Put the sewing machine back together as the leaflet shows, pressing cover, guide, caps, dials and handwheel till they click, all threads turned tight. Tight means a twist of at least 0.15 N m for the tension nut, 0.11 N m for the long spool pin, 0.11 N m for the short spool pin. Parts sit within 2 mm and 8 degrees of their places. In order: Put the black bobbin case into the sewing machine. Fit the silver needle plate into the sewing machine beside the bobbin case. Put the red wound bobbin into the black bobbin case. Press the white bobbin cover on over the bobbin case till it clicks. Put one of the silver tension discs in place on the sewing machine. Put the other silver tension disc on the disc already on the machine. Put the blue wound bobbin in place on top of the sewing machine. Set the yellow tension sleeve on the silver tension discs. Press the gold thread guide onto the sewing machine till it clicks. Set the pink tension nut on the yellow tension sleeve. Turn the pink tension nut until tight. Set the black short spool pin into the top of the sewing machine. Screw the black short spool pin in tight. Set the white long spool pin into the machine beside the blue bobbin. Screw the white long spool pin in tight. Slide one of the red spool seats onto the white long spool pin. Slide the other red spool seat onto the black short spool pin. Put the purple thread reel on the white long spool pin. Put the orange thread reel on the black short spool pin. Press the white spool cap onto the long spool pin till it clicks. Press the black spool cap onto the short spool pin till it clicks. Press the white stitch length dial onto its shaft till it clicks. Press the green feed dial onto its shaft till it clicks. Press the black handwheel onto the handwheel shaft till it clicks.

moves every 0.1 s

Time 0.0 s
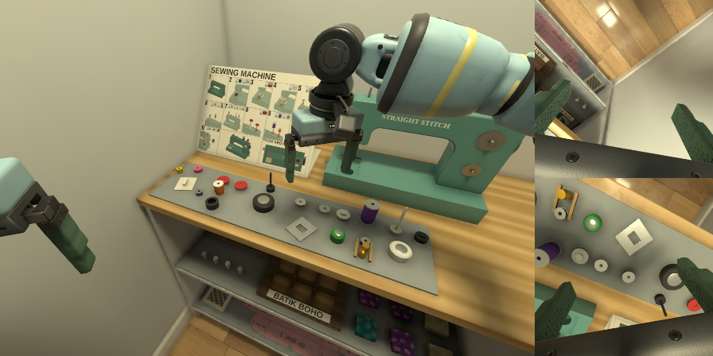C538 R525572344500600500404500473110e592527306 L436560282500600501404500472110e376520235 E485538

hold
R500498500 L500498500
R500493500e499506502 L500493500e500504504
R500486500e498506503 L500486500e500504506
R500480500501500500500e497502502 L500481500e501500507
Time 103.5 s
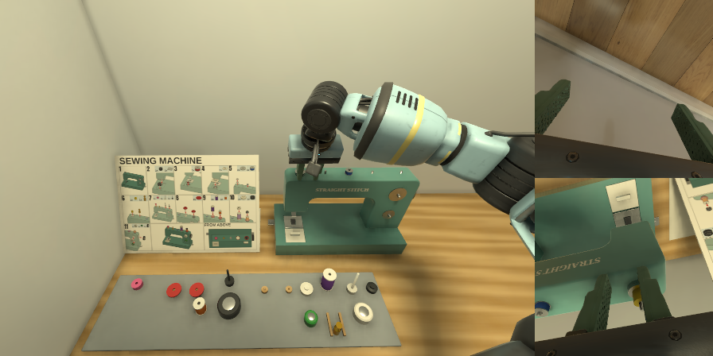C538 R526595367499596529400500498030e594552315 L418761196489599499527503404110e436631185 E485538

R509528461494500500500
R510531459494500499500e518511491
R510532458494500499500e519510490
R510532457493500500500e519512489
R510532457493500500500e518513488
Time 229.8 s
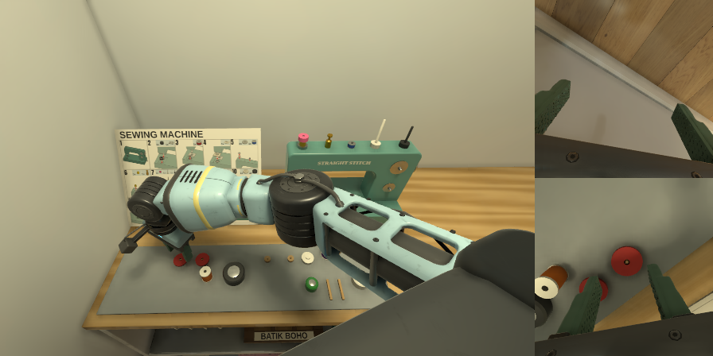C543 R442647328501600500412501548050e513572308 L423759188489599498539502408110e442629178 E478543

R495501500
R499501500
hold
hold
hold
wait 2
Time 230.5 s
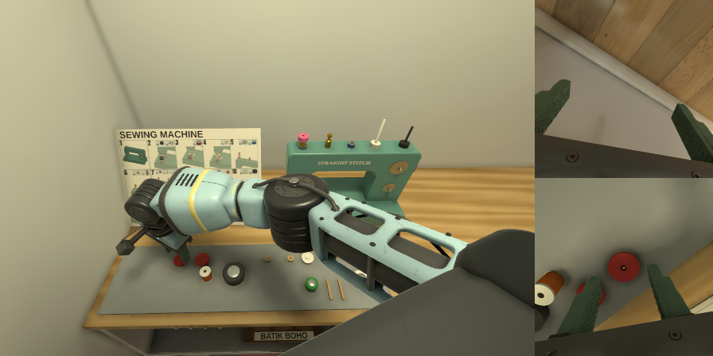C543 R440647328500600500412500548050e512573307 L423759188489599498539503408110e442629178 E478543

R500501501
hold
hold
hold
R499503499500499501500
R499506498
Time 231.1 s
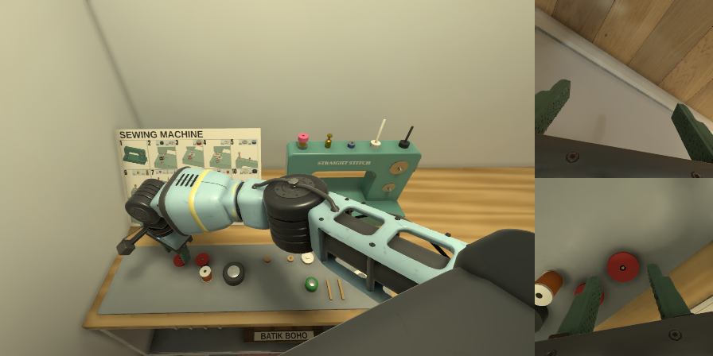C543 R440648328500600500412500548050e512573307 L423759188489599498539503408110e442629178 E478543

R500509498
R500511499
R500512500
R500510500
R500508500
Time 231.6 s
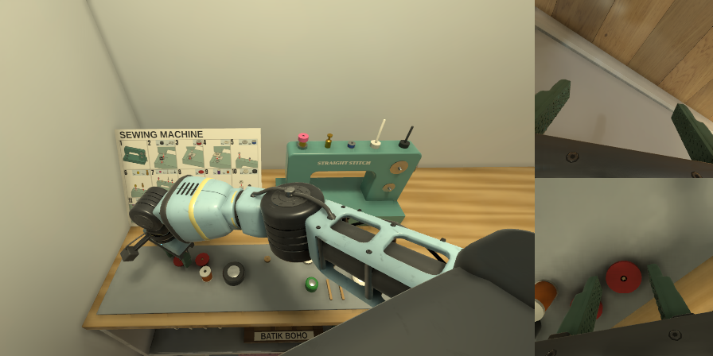C543 R440653327500600500412500547050e511576304 L423759188489599498539503408110e442629178 E478543

R500505500
hold
hold
R500500500
R500501500500500500483
hold
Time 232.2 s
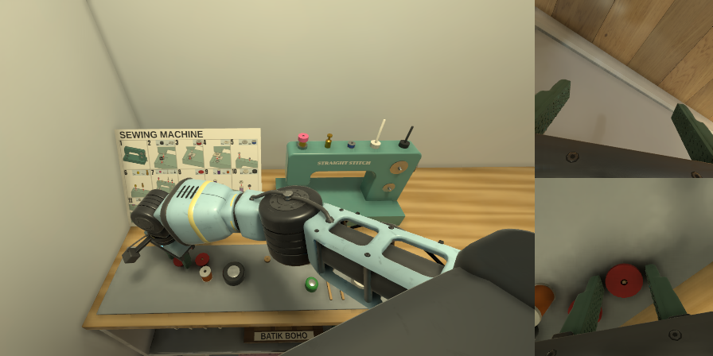C543 R440655327500600500412500547039e510577304 L423759188489599498539503408110e442629178 E478543

hold
hold
hold
R500499500500500500496
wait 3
R500497500
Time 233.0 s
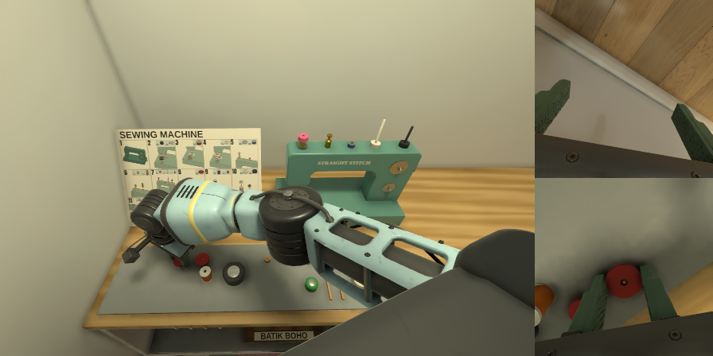C543 R440654327500600500412500547036e510577304 L423759188489599498539503408110e442629178 E478543

R501493501
R506486503500499500500
R515480506500498500500
R529473511500497500500e537485531
R541469516499496500500e548482534
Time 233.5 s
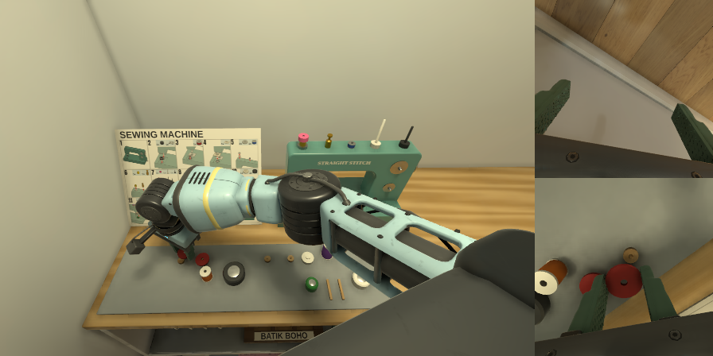C543 R447646330499600501411499545036e520572313 L423759188489599498539503408110e442629179 E478543

R549466520499495500500e553481532
R552465520499494499500e554481527
R552464520500494499500e554480521
R552465520500494499500e552480515
R552464521499494500500e551479511
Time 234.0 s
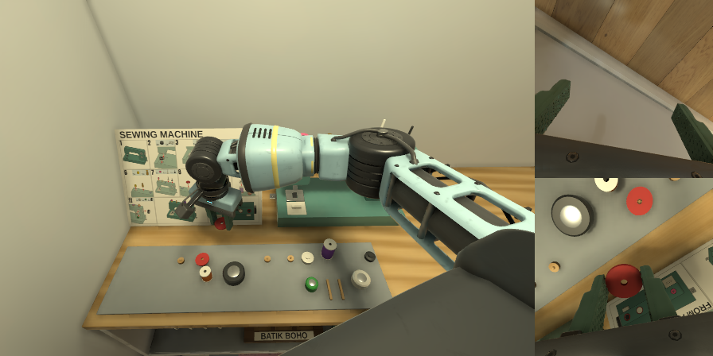C543 R473627341499600501407499536036e549562326 L423759188489599498539503408110e441629179 E478543

R552465521499494500500e550480507
R552465521499494499500e548481503
R552464520500494499500e545481500
R552464520500495500500e544482497
R551465521500495500500e541483494
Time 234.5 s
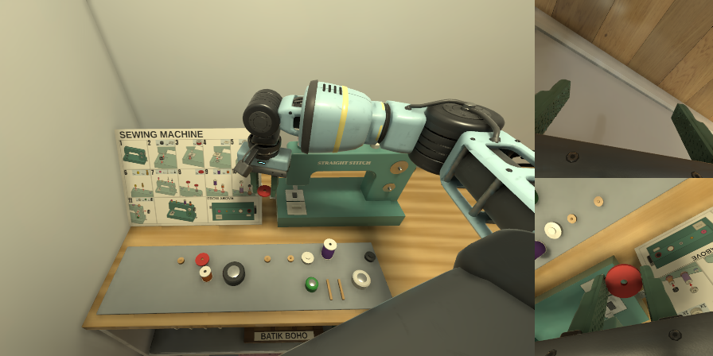C543 R501608352499600500403499525036e575552327 L423759188489599498539503408110e442629178 E478543

R551465521500494499500e538484492
R551465520500494499500e535484490
R551465520500494500500e533485489
R551464521500495500500
R552466521499495499500
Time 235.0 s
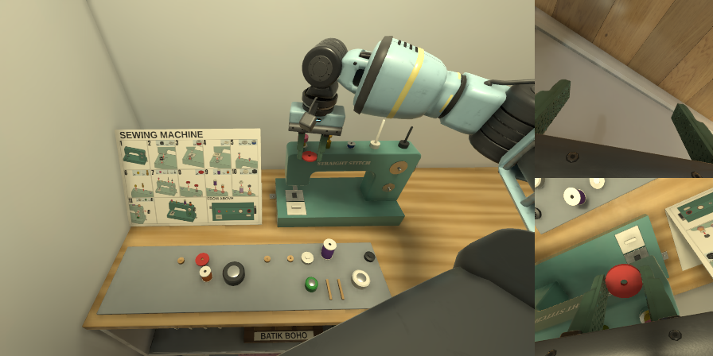C543 R528589364499600500401499515036e593544322 L423759188489599498539502408110e441629179 E478543

R551464521500494499500
R551465520500494500500
R551465520500495500500
R551464521500495500500e511484492
R550466521501494499500
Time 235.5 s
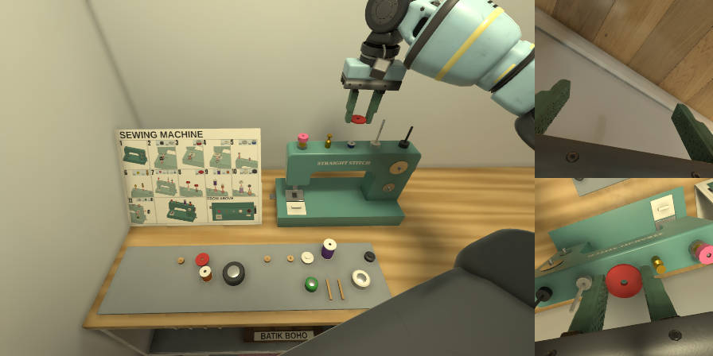C543 R556570375499600499400499505036e603537317 L423759188489599498539503408110e442629178 E478543

R545471518501495499500
R538477515500496499500
R527489511500497499500
R516499507
R507505503501499500500
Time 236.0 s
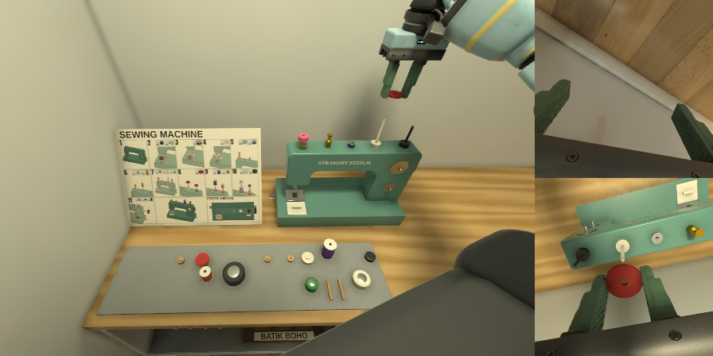C543 R574560382500600500400500498036e603533316 L423759188489599498539503408110e442629178 E478543

R502507501
hold
R499502500
hold
hold
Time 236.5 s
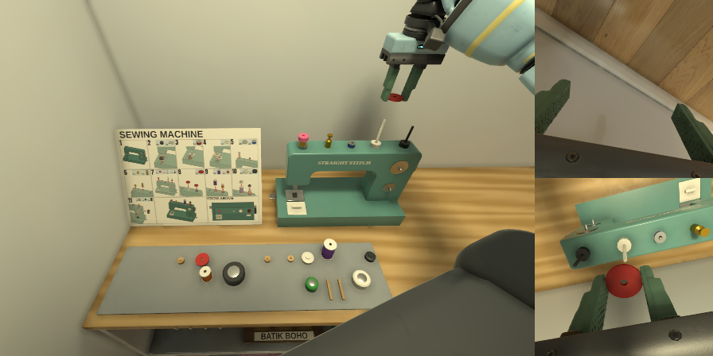C543 R574562382499600500400499497036e604534316 L423759188489599498539503408110e442629178 E478543

R500505500
R499510500
R499517501499500500500
R499520501
R500522500
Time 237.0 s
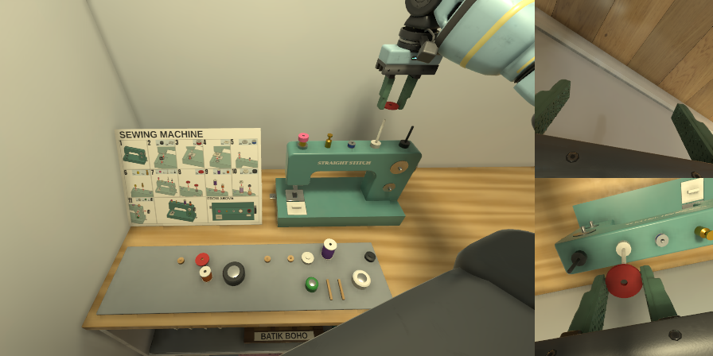C543 R574569382499600499400499497036e605537316 L423759188489599498539503408110e442629178 E478543

R500521500
R500517500e503503499
R499513500
R499512500500500500500
R500516500
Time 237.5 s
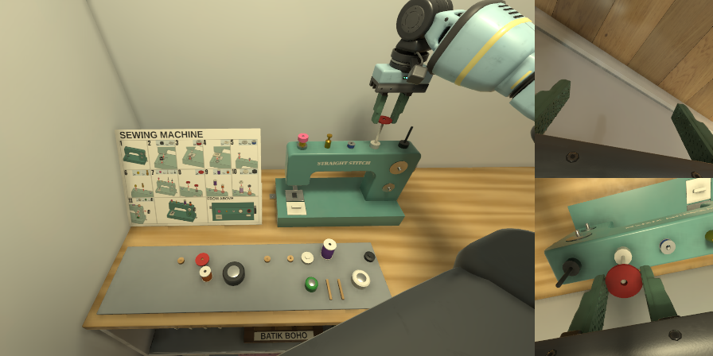C543 R573578382500600499400500497036e607540315 L423759188489599498539502408110e441629179 E478543

R500518501
R500521501
R500523500
R500523500
R500519500
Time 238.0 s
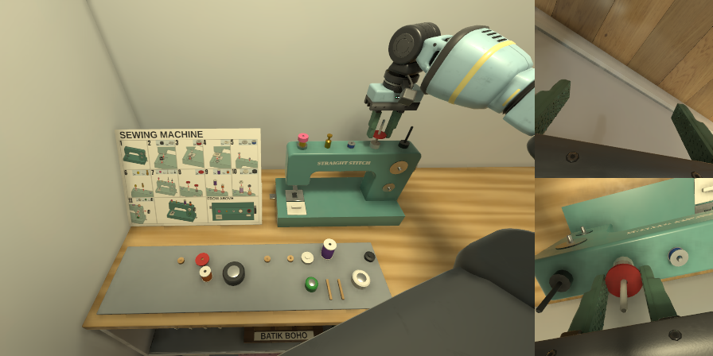C543 R574589382500600499400500497035e608544315 L423759188489599498539503408110e441629179 E478543

R500515500
R500509500
R500505500
hold
hold
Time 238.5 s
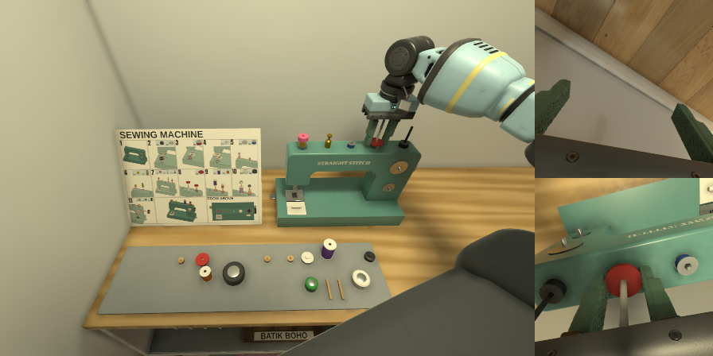C543 R574594382500600499400500497035e609546314 L423759188489599498539503408110e441629179 E478543

R499500500
hold
hold
R500500500
R500500500500500500511
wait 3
